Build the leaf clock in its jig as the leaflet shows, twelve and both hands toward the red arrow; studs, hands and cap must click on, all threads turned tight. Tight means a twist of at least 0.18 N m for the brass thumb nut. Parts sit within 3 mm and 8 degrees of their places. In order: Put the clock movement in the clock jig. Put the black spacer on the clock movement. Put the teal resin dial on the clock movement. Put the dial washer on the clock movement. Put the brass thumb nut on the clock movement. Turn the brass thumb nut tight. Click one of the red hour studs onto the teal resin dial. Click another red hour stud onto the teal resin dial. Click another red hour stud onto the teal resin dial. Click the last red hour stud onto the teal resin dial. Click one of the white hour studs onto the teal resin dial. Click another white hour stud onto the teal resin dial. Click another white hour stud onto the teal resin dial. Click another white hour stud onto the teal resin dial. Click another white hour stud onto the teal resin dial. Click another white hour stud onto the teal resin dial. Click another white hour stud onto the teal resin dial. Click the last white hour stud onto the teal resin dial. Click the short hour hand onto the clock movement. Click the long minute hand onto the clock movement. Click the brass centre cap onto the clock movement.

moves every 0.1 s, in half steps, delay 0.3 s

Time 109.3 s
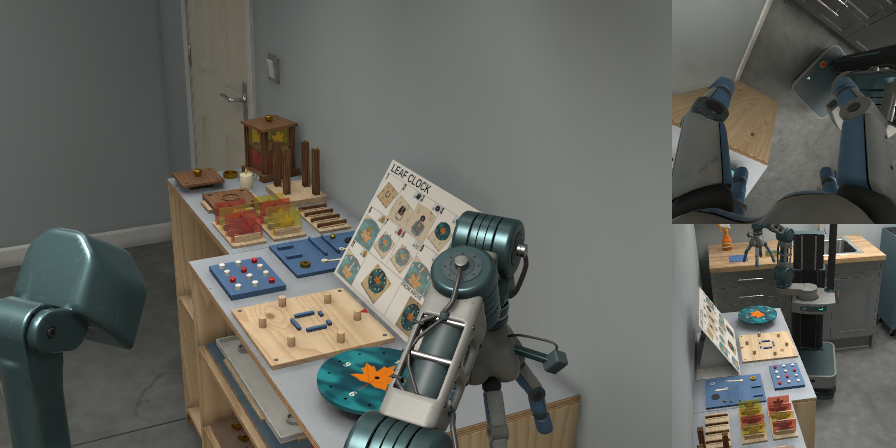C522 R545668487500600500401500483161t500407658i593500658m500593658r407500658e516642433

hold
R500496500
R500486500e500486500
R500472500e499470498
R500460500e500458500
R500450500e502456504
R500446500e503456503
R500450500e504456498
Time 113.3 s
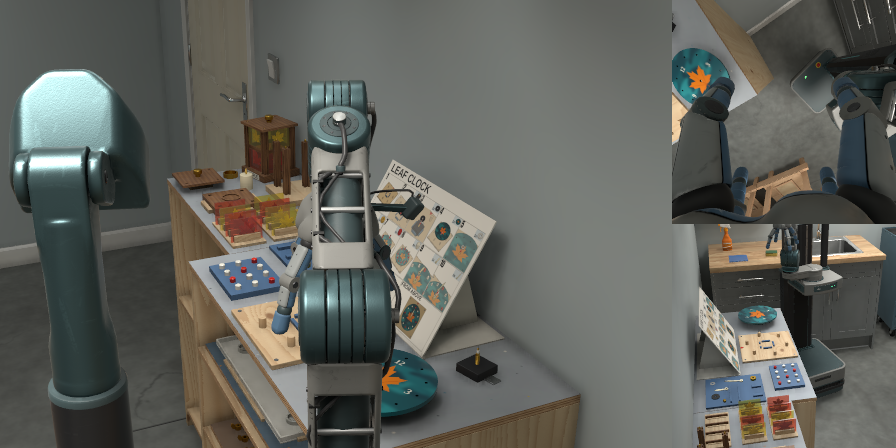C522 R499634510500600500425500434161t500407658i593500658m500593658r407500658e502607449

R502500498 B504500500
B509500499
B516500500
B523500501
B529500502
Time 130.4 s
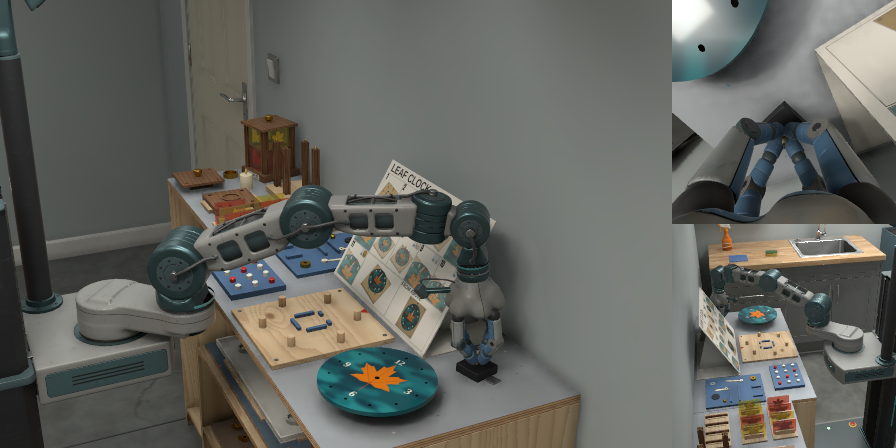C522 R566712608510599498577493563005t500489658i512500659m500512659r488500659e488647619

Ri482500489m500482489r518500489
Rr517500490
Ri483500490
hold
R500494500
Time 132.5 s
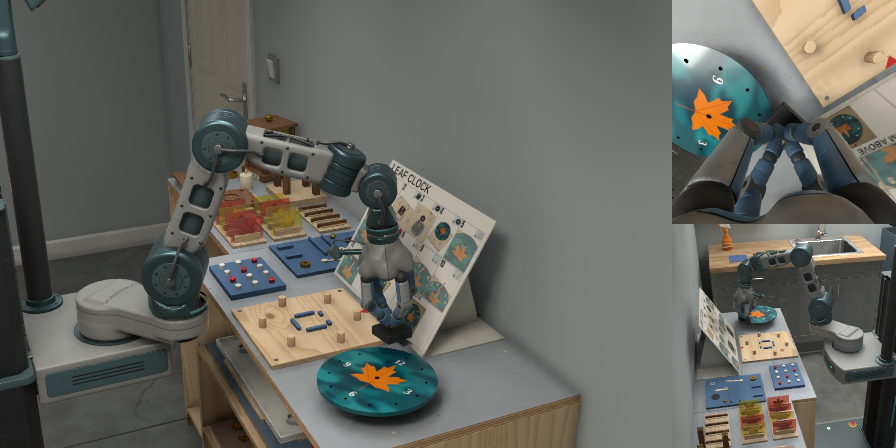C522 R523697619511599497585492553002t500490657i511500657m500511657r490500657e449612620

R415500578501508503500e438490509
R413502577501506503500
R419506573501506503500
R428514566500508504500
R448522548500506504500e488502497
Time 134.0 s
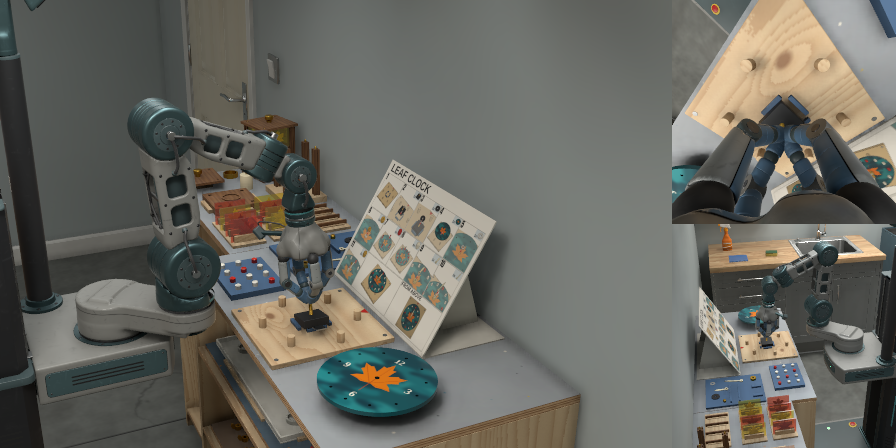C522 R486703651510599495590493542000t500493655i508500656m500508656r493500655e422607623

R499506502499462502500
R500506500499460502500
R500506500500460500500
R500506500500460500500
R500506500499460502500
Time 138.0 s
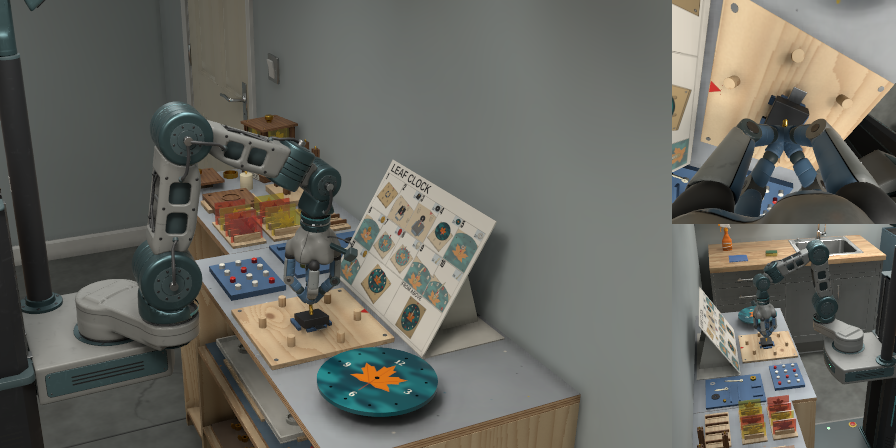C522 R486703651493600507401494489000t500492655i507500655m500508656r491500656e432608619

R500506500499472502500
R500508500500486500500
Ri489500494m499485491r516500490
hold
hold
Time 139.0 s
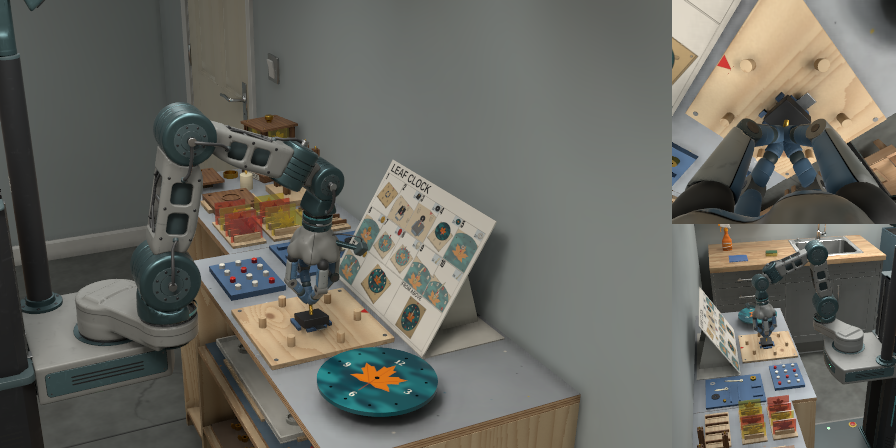C522 R486703651490599507409494458000t500492655i507500655m500508655r491500656e433608619

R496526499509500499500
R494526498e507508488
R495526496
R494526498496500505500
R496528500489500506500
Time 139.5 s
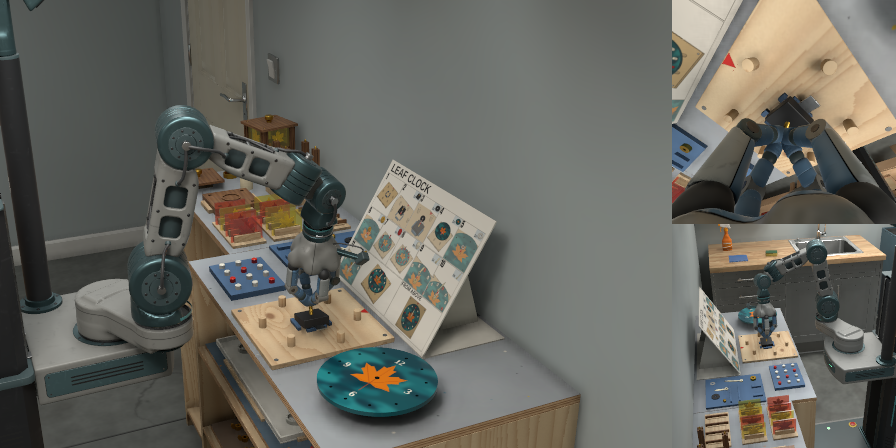C522 R486705650490597520410500457000t500492655i505500653m500507655r488500658e434609615

R497530503485500509500
R497528507484500508500
R498530510486500507500
R498532510489498506500
R499534508
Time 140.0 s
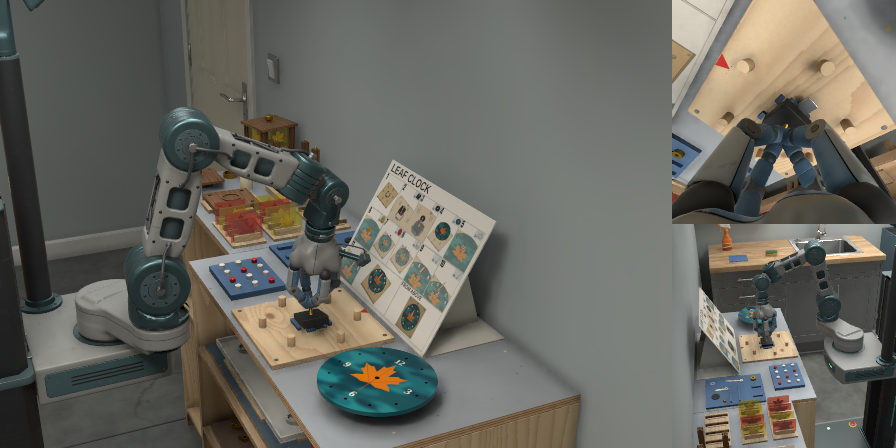C522 R487706650487598514410494457000t500492655i504500652m500508655r487500659e436610616

R498534510
R497534507
hold
hold
R498528506
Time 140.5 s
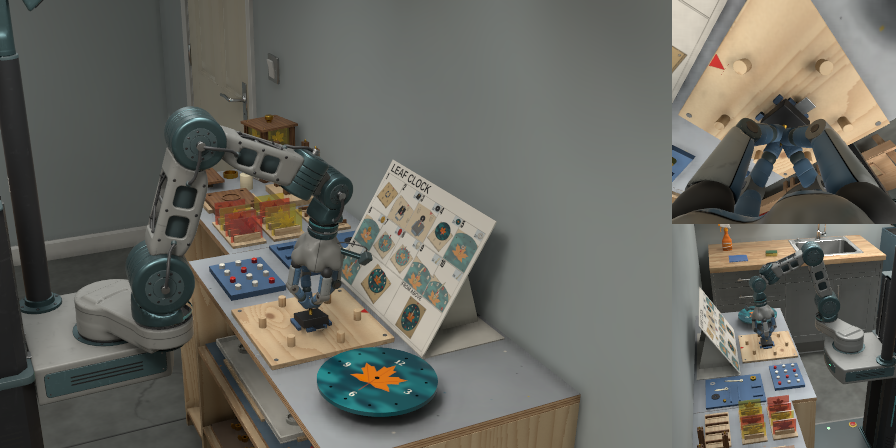C522 R487706650485599508410490458000t500491656i504500652m500508655r487500658e438610619

R499522504
R497520501
R496520499
R497524497
R497526497
R496528498
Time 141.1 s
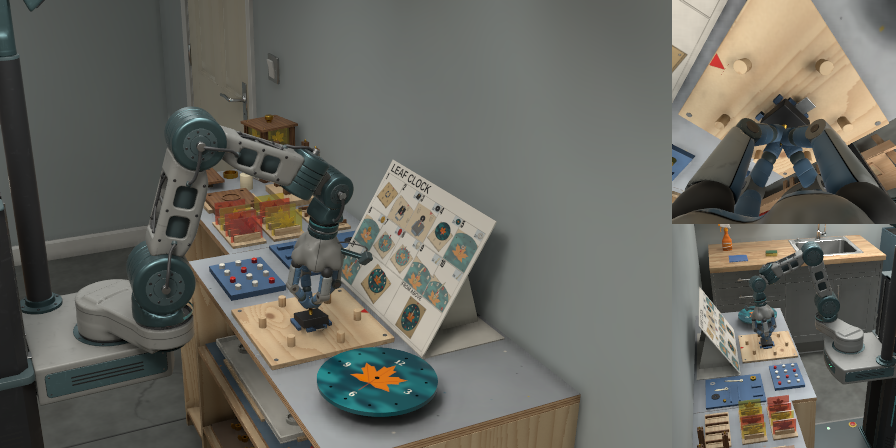C522 R487706650485599508410490457000t500491656i504500652m500508655r486500659e438610619

R497532501
R497532503
R498528506
R497520507t500510495i490500495r523500487
Rm500485491
hold
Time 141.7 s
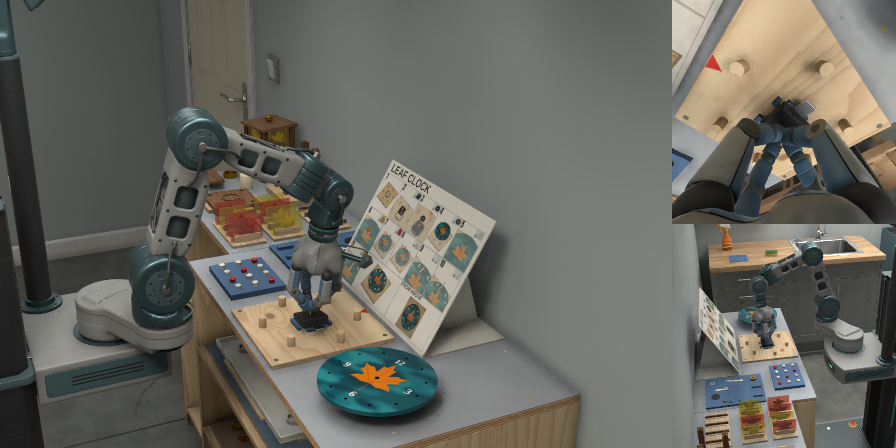C522 R487708650485598508410490458000t500491656i504500652m500509656r485500659e439610619

R498520506
hold
hold
R498512506
R497506507
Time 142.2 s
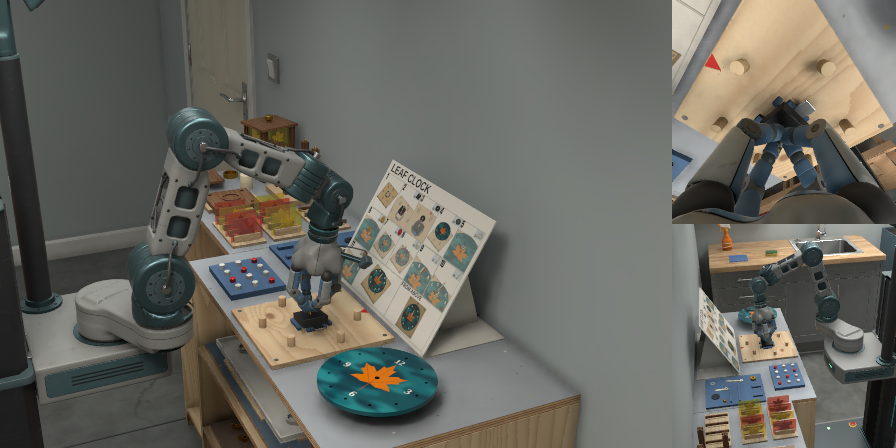C522 R486708650485599508410490458000t500490657i505500653m500509656r485500659e439610619

R496506509
R496506509
R494508509499496502500t500510494
R495510507499494502500
R496514505500500500500
R496518505500508500500
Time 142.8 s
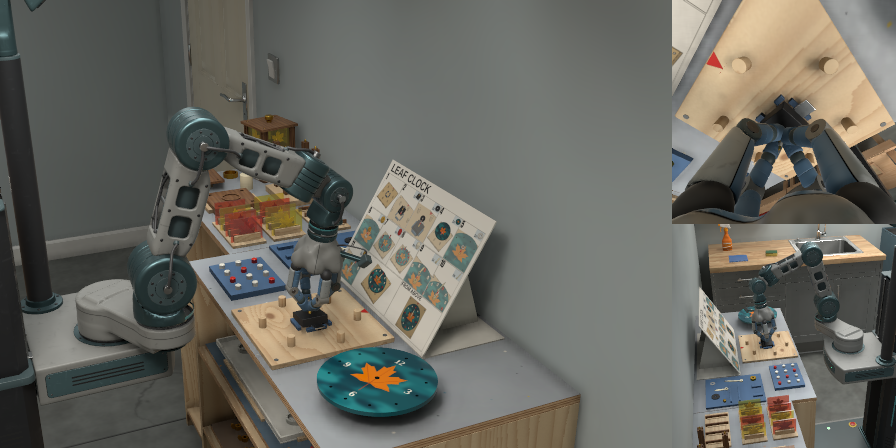C522 R486708651485599508410489458000t500490657i505500653m500509656r485500659e439610619

R498518506499504502500
R499518504499496502500
hold
R499518502
hold
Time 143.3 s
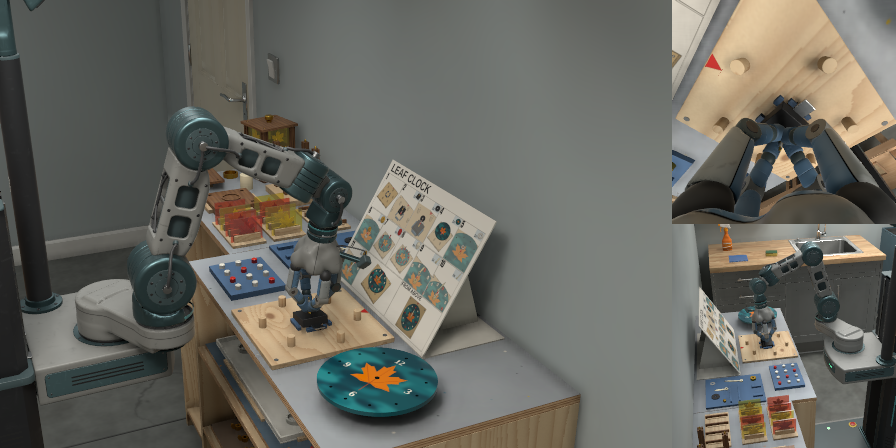C522 R486708651485599508409489459000t500490656i505500653m500509656r485500659e439610619

hold
R499510504
R498504506
R496504509
R496504511
R496508509499492502500e506506500
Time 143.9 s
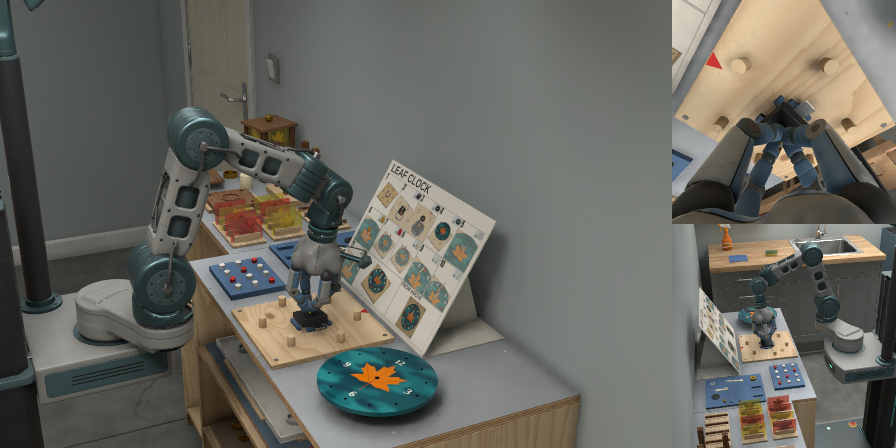C522 R486708651485599508410489458000t500490656i505500653m500509656r485500659e439610619

R497512507499488502500e510510497
R497514507500502500500e506508496
R497518507500516500500
R498518506500508500500
R498518506499494502500
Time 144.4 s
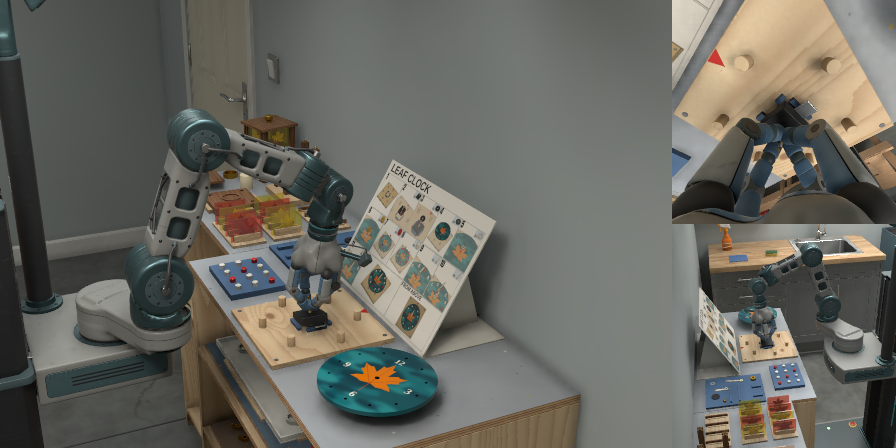C522 R486708651484599507412489455000t500490656i505500653m500509656r485500659e439611619

R498516506499492502500
hold
R498516506
hold
R499516504
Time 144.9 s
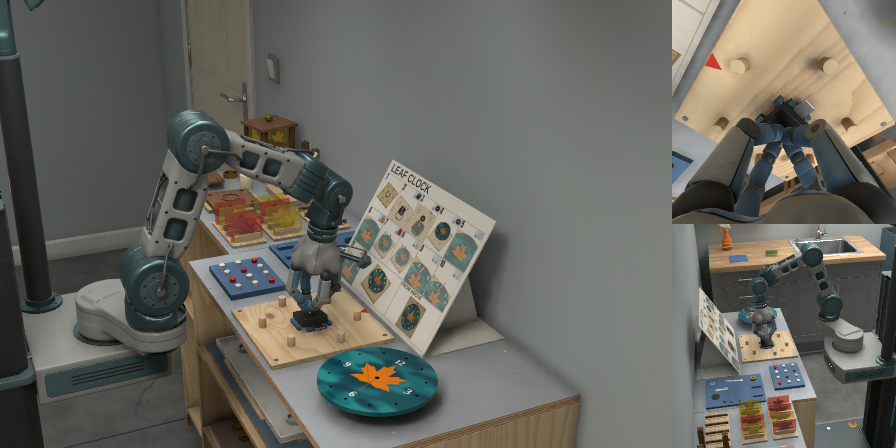C522 R486708651485599507410489458000t500490656i505500653m500509656r485500659e439611618

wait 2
R499506504
R499498504499498502500
R498498506500490500500
R501496503500482500500e502514494
R502498501500476500500e502538486
R500498500500476500500
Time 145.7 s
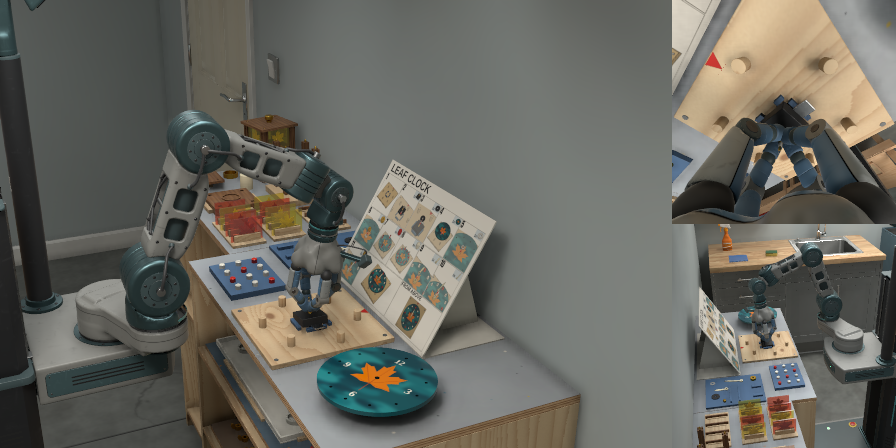C522 R486708651484598507410489458000t500490656i505500653m500509656r485500659e439611618

R497498501502476501500
R499500504502476501500e488580497
R497502501500472500500r522500487
R497500501500466500500
R501500503502462501500
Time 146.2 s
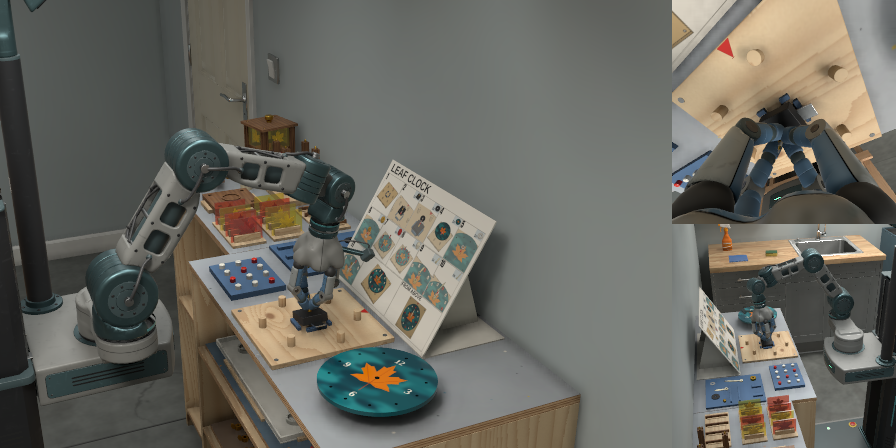C522 R486707651483598504420488441002t500489657i506500654m500509656r485500659e438621616

R502500501502462501500m500483490
R498500499500462500500t500509495m500483490
R497498501499460502500
R499498502501460503500
R500500500501462503500
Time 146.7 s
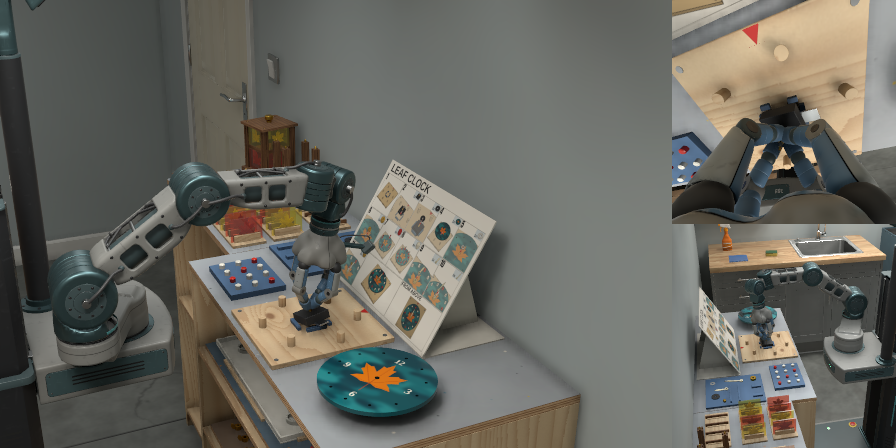C522 R486707651483599498442489419000t500491656i505500654m500510657r485500659e438636617

R498500499499462502500e528514505
R498500499499462502500t500507496i491500495m500486492r521500488
R500500500499462502500t500509495i489500493m500484490r523500486
R498498499499462502500
R498498499499462502500
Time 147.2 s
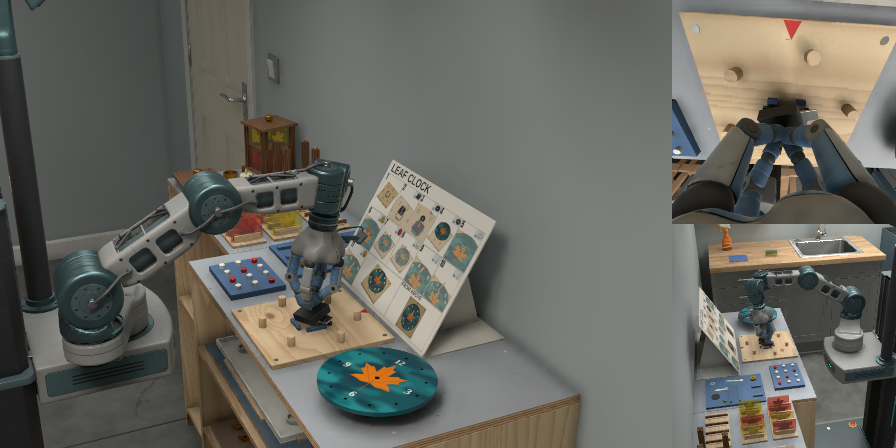C522 R486706652484599493471489405000t500490656i505500654m500510657r485500659e444640618

R498500499499462502500
R497500503497466501500
R499500504497480501500t500509495
hold
R499500497499498502500t500510495
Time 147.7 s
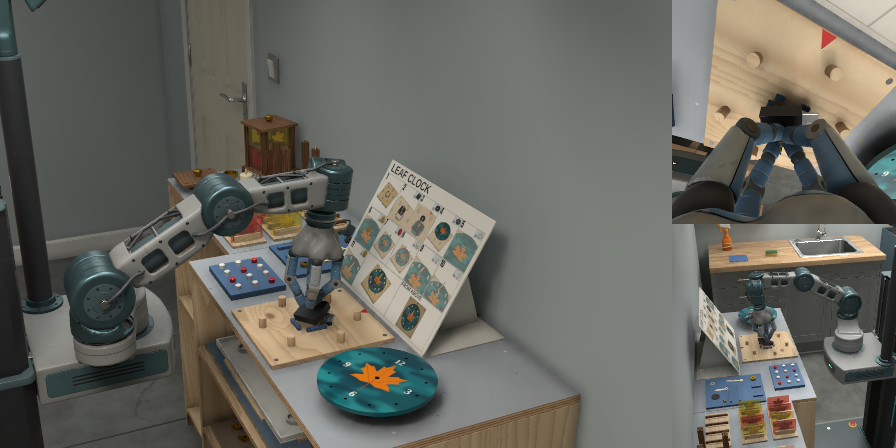C522 R486705652488598487510489401001t500490656i506500654m500511657r485500659e448642620

hold
hold
R500502500500502500500
R499502502503504497500
R500504504507506494500
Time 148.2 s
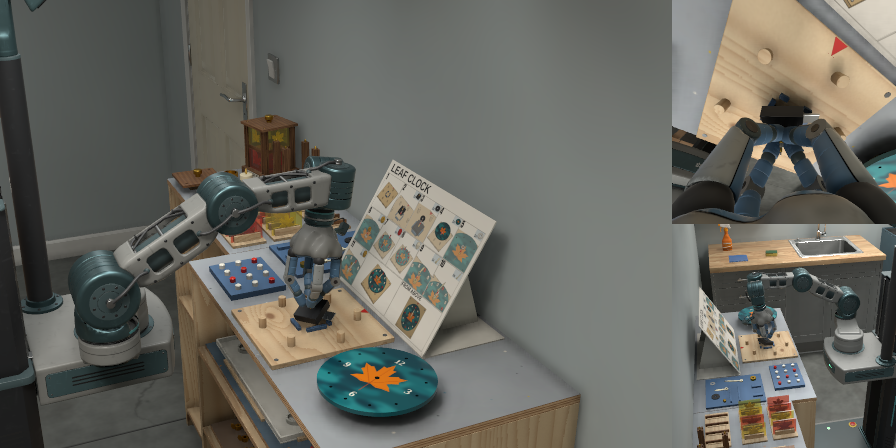C522 R486705652489598486520488403002t500490656i506500654m500511657r485500659e450642622

R500506504507508492500
R500506504509508493500
R501506503510508491500m500483490
R502506505510508491500
R501508507509508493500m500484491
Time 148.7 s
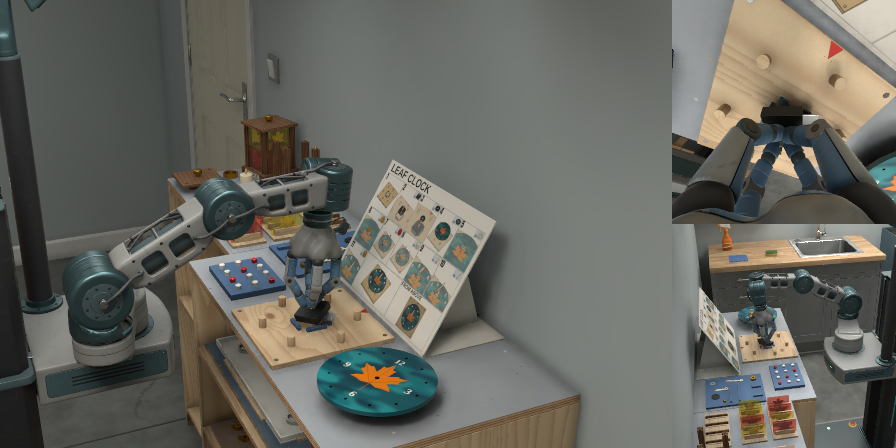C522 R487706653492599490515491402000t500491656i506500654m500510657r485500659e448644621

R501510507509506493500t500508496i491500495m500488493r517500491
R500508506506504496500t500502499i497500499m500496498r506500498
Rt500499500i501500500m500501500r499500500
Rt500497500i503500500m500503500r496500500
Rt500494500i505500500m500505500r495500500
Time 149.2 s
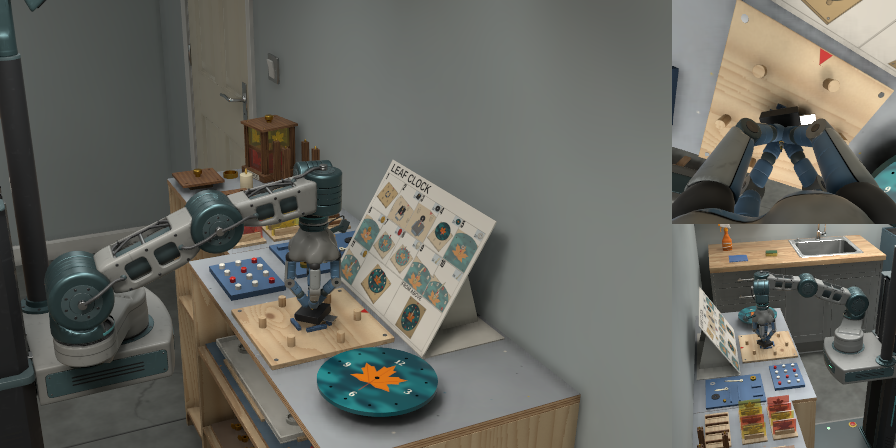C522 R488706654500600498509498400001t500490656i506500654m500510656r486500658e443650618

Rt500486500i518500501m500516500r485500499
Rt500485501i522500502m500516500r488500499
R501500498t500489501i515500502m500512501r492500499
Rm500505501
hold
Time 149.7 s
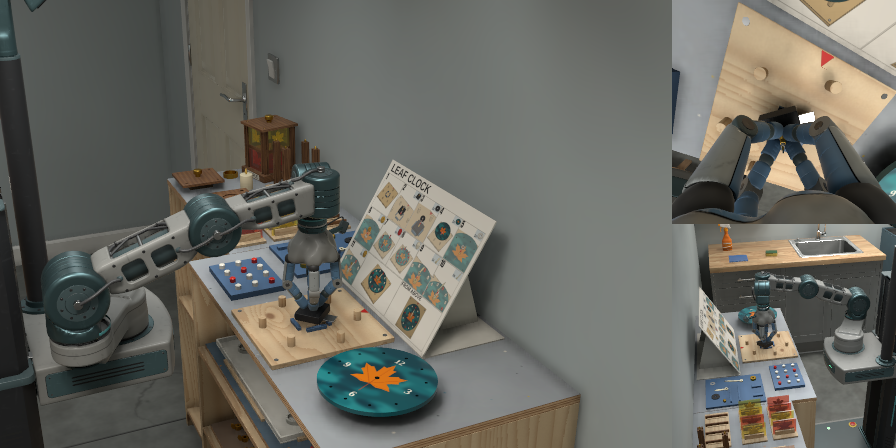C522 R487707654500600499508499400014t500484656i513500655m500516657r480500659e443651618

Ri500500501r501500500
hold
R500498500500504500500
R500494500500516500500
R500488500500530500500e486490498
R500486500500536500500e479486498
R499486502500534500500e483488500
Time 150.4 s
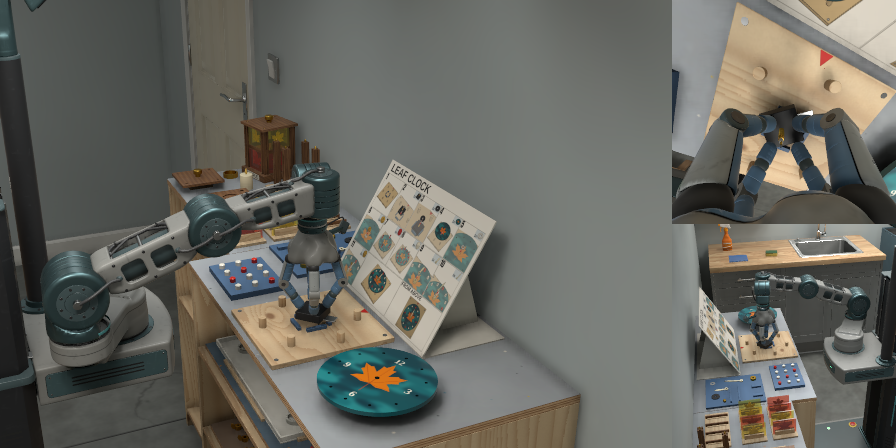C522 R487707654500600499507499400036t500473657i528500657m500528658r473500658e442651618

R500490500501522498500e492492499
R500496500
hold
hold
R500500500500526500500
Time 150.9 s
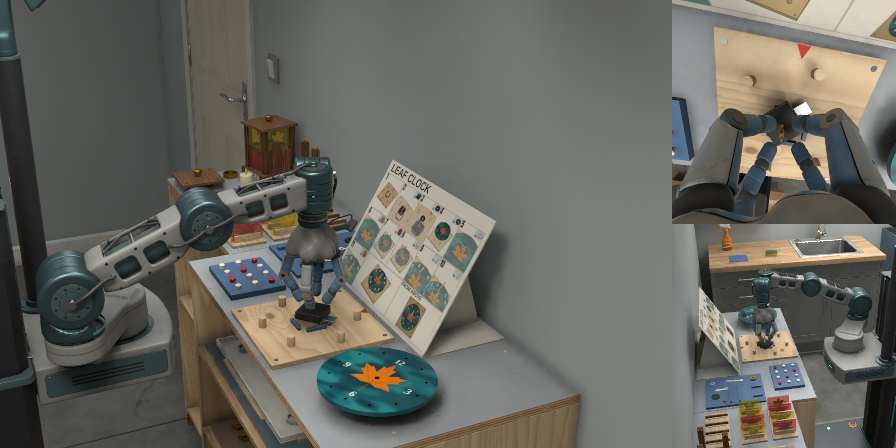C522 R487704654500600500480500402036t500473657i528500658m500528658r473500658e439648618

R500500500500558500500
R500500500500584500500
R500500500500600500500
R500500500500608500500
R500498500501610498500
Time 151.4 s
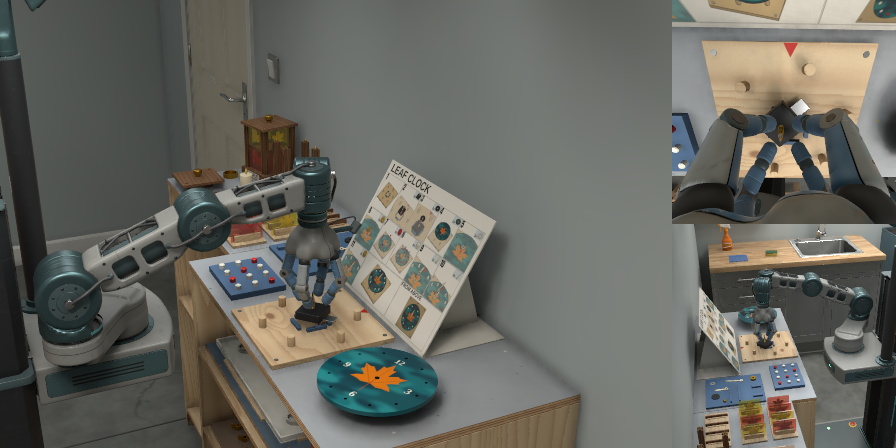C522 R487704654500600500460500408036t500473657i528500658m500528658r473500658e438648618

R500498500499608497500e492502503
R499500502498608499500e501502503
R502502501500610500500e504502500
R500500500500610500500
R500498500500608500500e503500499
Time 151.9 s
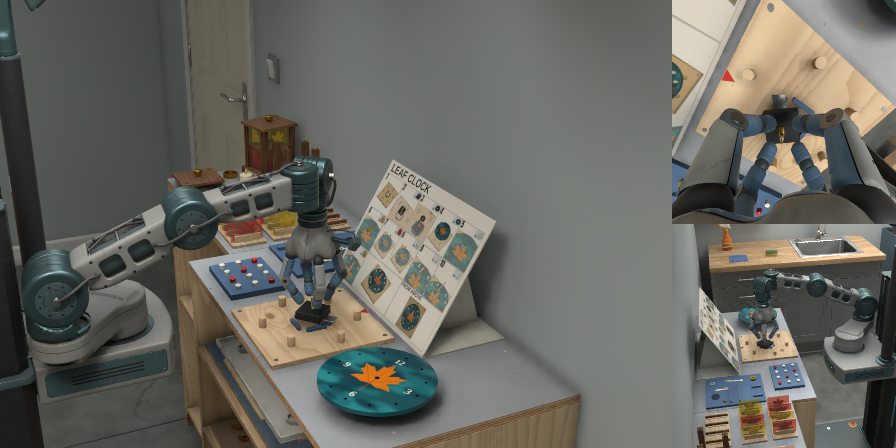C522 R487704654500600500402500483036t500473657i528500658m500528658r473500658e433648619

R500500500500608500500
R502502501500610500500e497502501
R498500499500610500500e505502498
R500500500500608500500e503502499
R501500498500606500500e498498499
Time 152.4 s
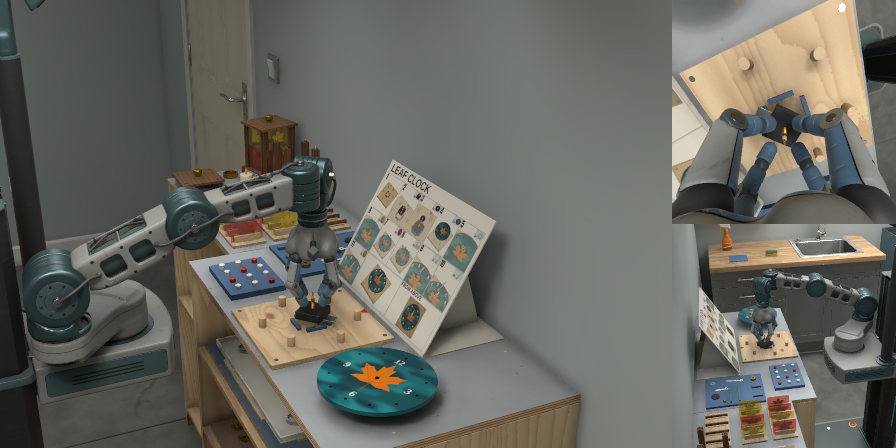C522 R488704654500600500434500575036t500473657i528500658m500528658r473500658e432648619

R498500499500592500500e503500499
R499500502500572500500
R502500501500542500500
hold
hold
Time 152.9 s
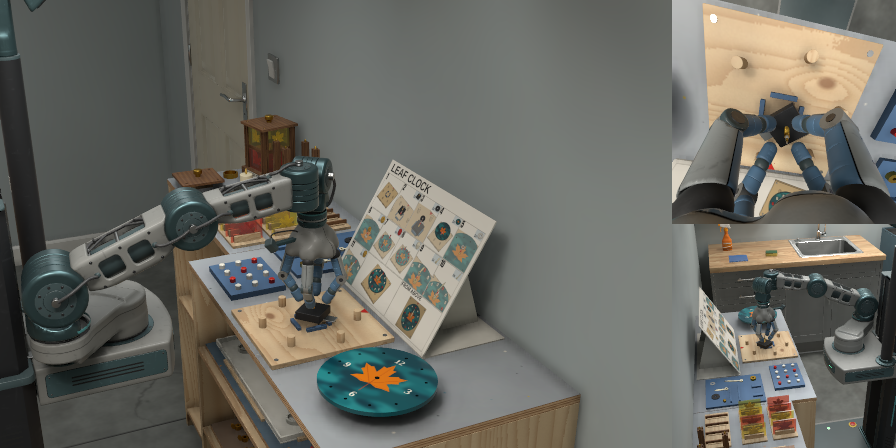C522 R487704654500600500524500597036t500473657i528500658m500528658r473500658e432648619

hold
hold
hold
hold
R498500499
hold
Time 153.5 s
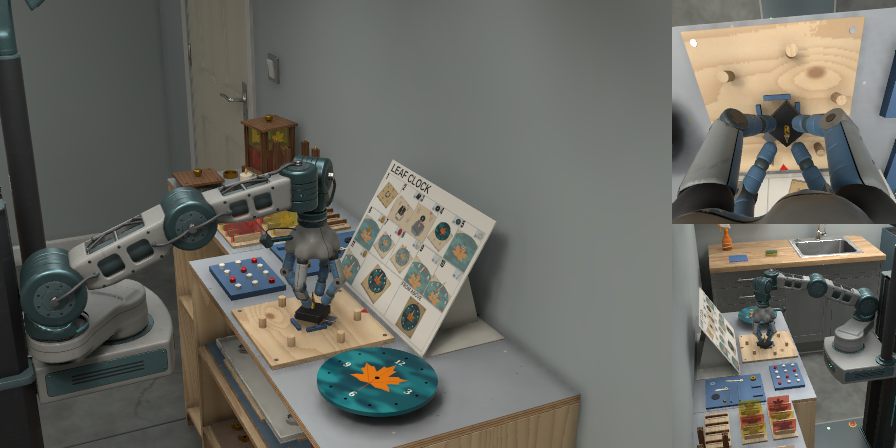C522 R488704654500600500541500591036t500473657i528500658m500528658r473500658e432648619

hold
hold
R500506504t500505500i495500500m500494500r506500500e513504499
R500512506
R500516504t500505500i495500500m500494500r506500500
R497514501t500504500i495500500m500495500r504500500
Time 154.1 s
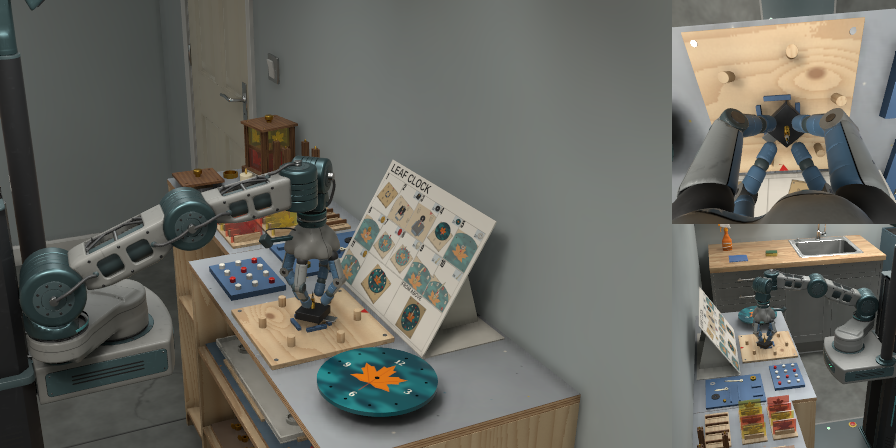C522 R487704654500600500541500591036t500473657i528500658m500528658r473500658e432648619

R497510501t500503499i495500498m500495498r505500498
Rt500502500i497500500m500498500r502500500
Rt500504498i494500497m500493497r507500497
Rt500503501i497500501m500496501r504500501
Rt500504501i497500501
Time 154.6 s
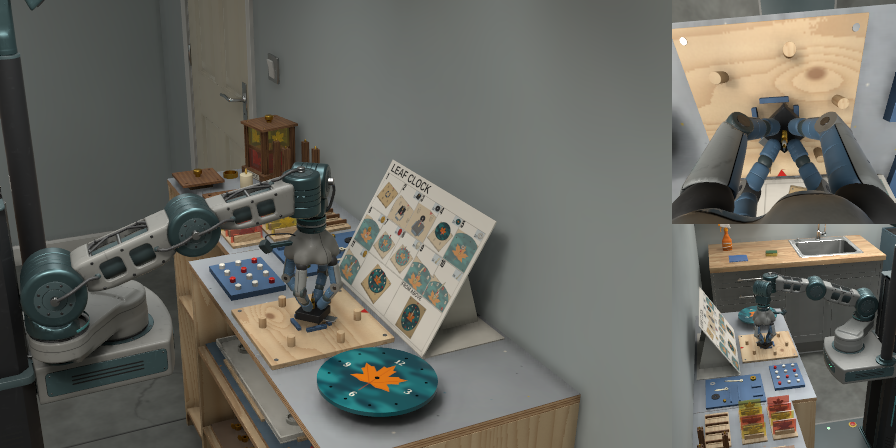C522 R487708655500600500541500591021t500480657i520500657m500520657r481500657e433651620

Rm500498501r502500501
Rt500505500i496500500m500496500r504500500
Rt500506500i495500500m500495500r505500500
Rt500506500i495500500m500495500r505500500
Rt500506500i495500500m500499500r501500500
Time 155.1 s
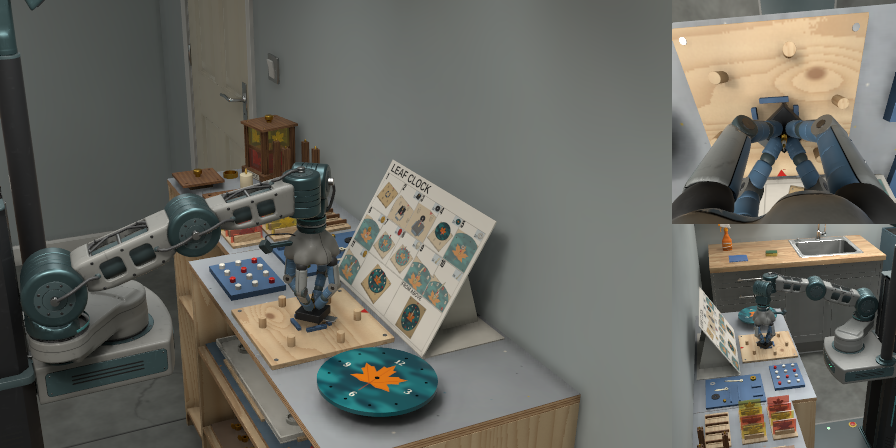C522 R487707655500600500541500591012t500484658i516500658m500515658r485500658e433651620

Rt500501499i495500500m500500499r500500499
Rt500503499i498500499m500497499r503500499
Rt500507496i492500495m500489495r511500495
Rt500511494i487500492m500484492r516500492
Rm500484492
hold
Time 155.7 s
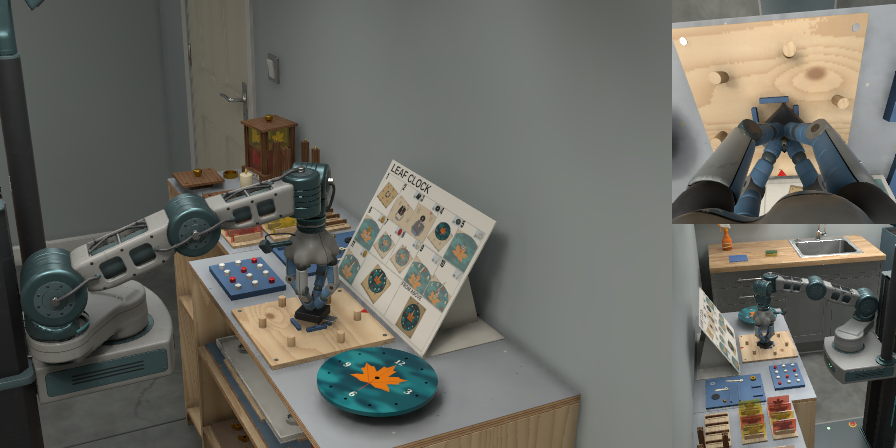C522 R487707655500600500541500591004t500489658i511500658m500512658r488500658e433651620

hold
Rm500484491
Rt500510495i487500492r515500492
Ri486500492
Rm500483490r516500491
hold
R500498500t500511494i485500492m500482490
R500492500500498500500r517500491
R500486500500494500500i485501491r517501490
R501488498500482500500i484501491m500481489
R500494496500470500500
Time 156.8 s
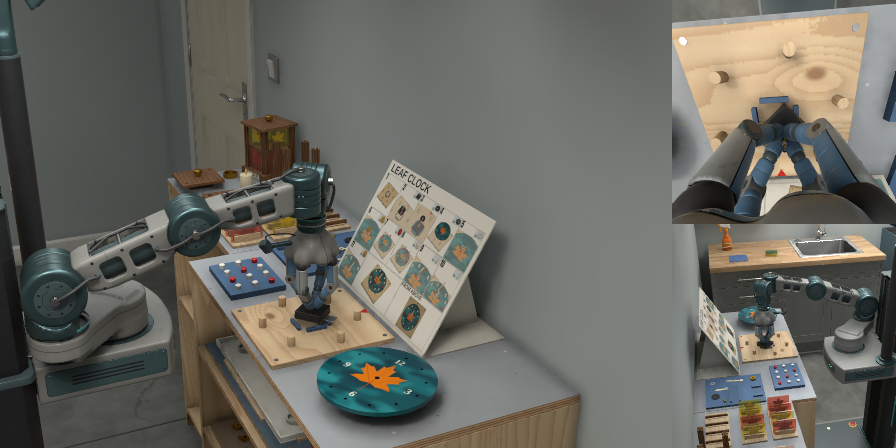C522 R487707655500600500541500591002t500490658i511500657m500511658r489500658e433651620

R499498493499464502500t500512493i484501490r518501489
R499498493499464502500i483501490m499480488r519501489
R500498494500464500500i483501490r519501489
R499500493500462500500i483501490r519501489
R498500495502462501500
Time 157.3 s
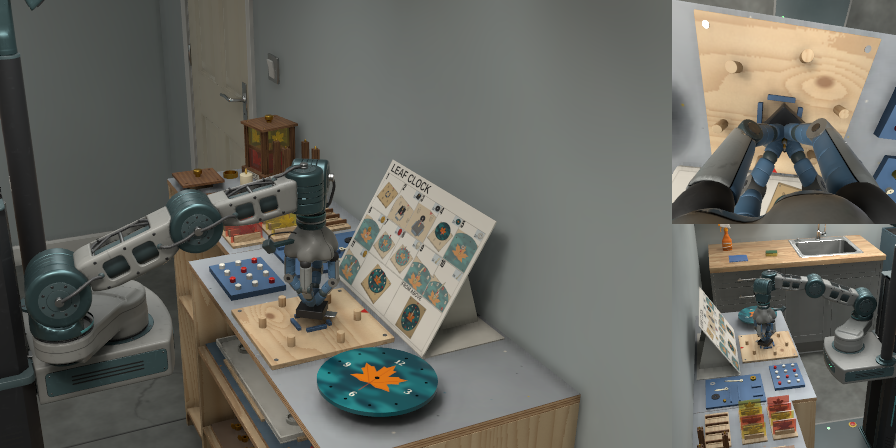C522 R487705654500600499519501598002t500491657i511500657m500511658r490500658e434649619

R498500495502464501500
R499498493500464500500
R499498493499464502500e497498497
R499500493499464502500
R498500495500466500500e494500498
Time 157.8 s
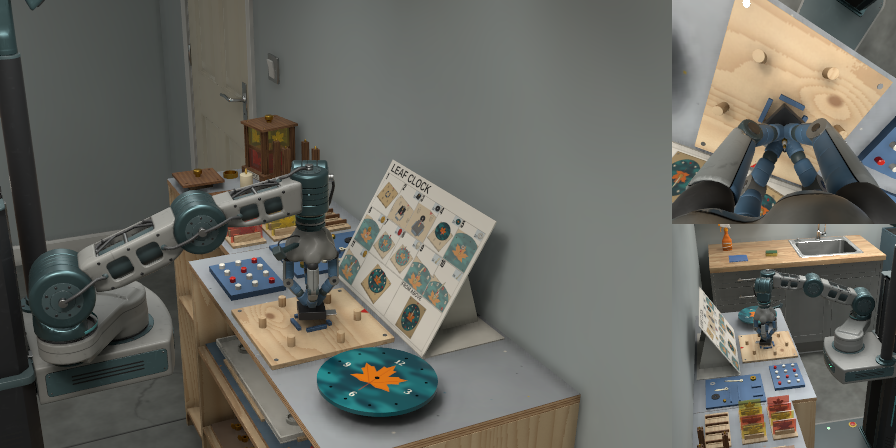C522 R486705652500600500485500599002t500491657i510500657m500511658r490500658e437649617

R501498496500478500500
R500500500500492500500
R500500500
hold
hold
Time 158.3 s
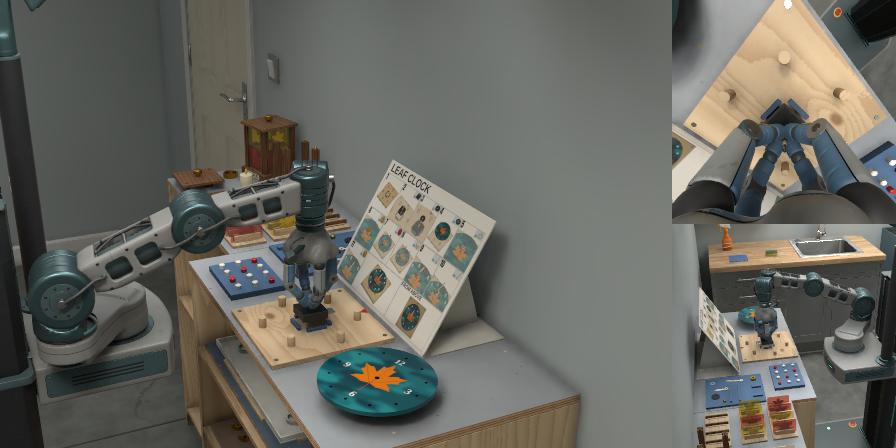C522 R486705651499600500459500591002t500491657i510500657m500511658r490500658e436648616

R498502499495502502500
R497504501490502504500
R500508506485502505500i483501490m499480488r519501489
R501510507485502505500i483501490m499480488r519501489
R502508505488500504500i483501490m499480488r519501489
R501506503i483501490m499479488r519501489
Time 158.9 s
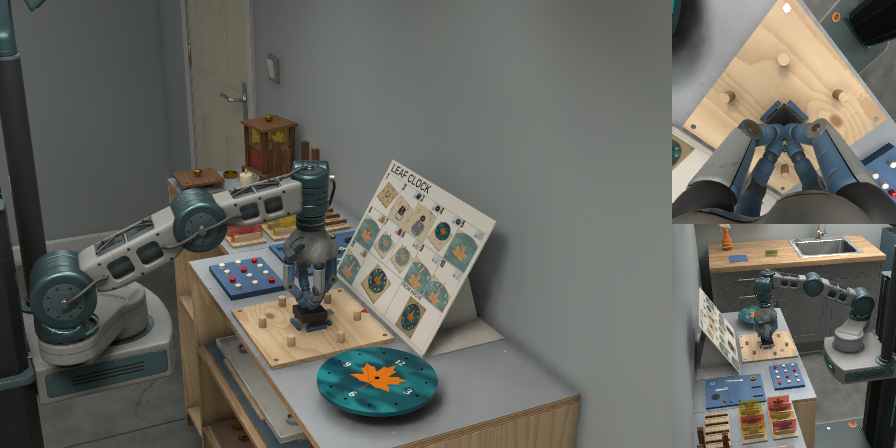C522 R486705651498600497460502591002t500491657i510500657m500511658r490500658e437648617

R503504503i483501490m499479488r519501489
R502502505i483501490m499479488r519501489
R501502503505500498500i483502490m499479488r519502489
R499504497513500494500i483502490m499479488r519502489
R496506494516500493500i483502490m499479488r519502489
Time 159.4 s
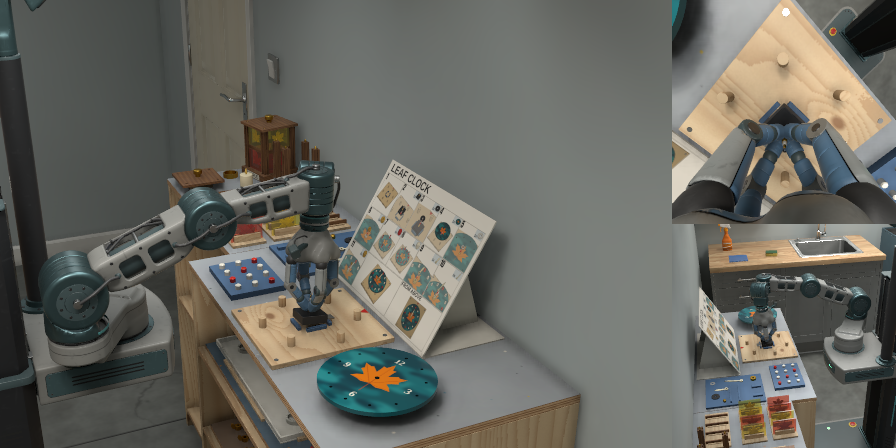C522 R486707652495599488460509591002t500491657i510500657m500511658r490500658e440649621

R496508494515500495500t500511494i483502490m499479488r519502489
R498508495512500496500i483502490m499479488r519502489
R498508495i483502490m499479487r519502489
Ri483502490m499479487r519502489
R500504500502500501500i483502490m499479487r519502489
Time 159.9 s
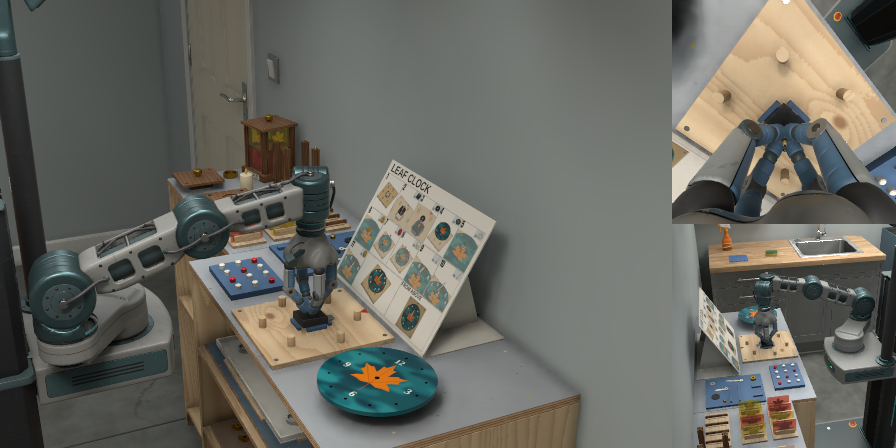C522 R486709652499600498460502592002t500491657i510500657m500511658r490500658e437652618

Ri483502490m499479488r519502489
Ri483502490m499479488r519502489
Ri483502490m499479488r519502489
Ri483502490m499479487r519502489
Rt500509496i487501493m499484491r514501492
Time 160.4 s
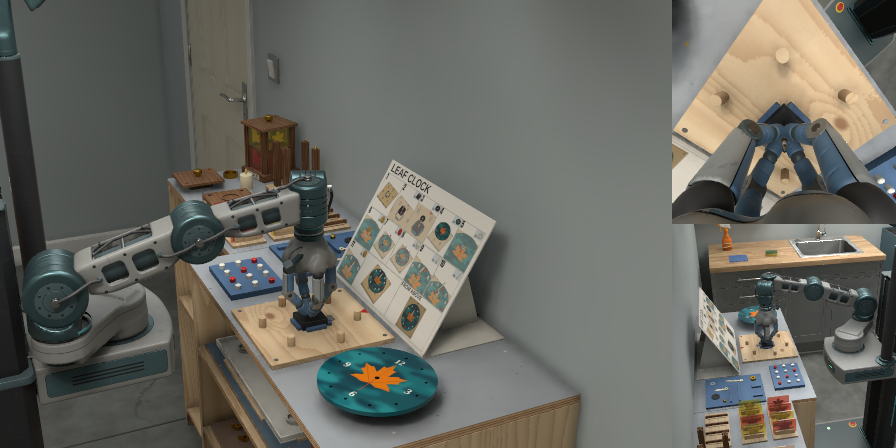C522 R486710651500600502460499592002t500490657i510500657m500511658r490500658e436654616

R500502500t500503499i496501498m500494498r505501498
R500500500t500499500i501500500m500501500r499500500
Rt500497500i503500500m500503500r497500500
R500498500t500500499i500500499m500500499r500500499
R500480500t500499499i501500499m500501499r499500499
R500458500t500491500i508500500m500508500r492500500e493458497
R500446500t500485499i516500500m500518499r483500499e493448495
R500448504498502499500t500485500m500515500r485500500e496446499
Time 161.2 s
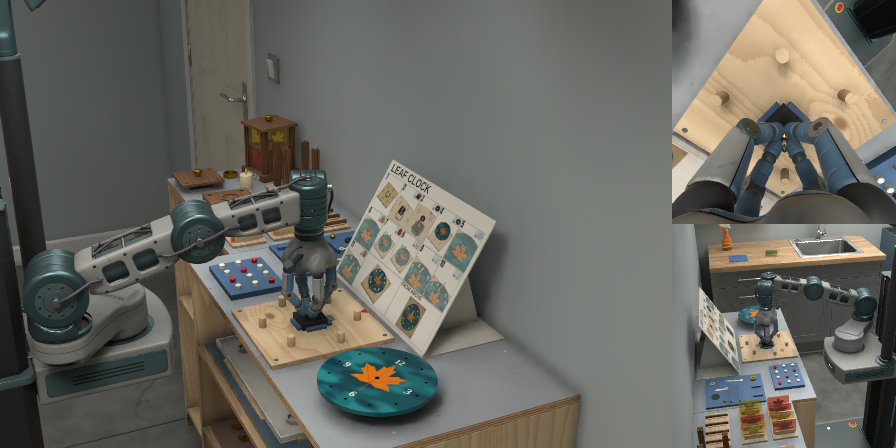C522 R486709651500600502460499592007t500488658i513500657m500514658r487500658e436653616

R502464522498512499500t500491500i509500500m500509499r491500500
R504482545500522500500m500502500
R505494567500530500500
R508498583500534500500
R508500594500536500500
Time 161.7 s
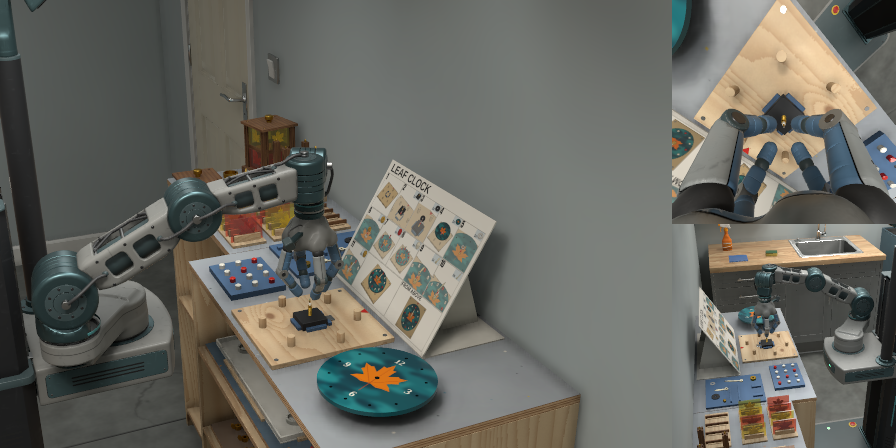C522 R486698653500600501463499593037t500473657i527500657m500528658r473500657e435642616

R509500596500538500500
R509502596501538498500
R508502598501536498500
R506500597501536498500
R509502596501538498500
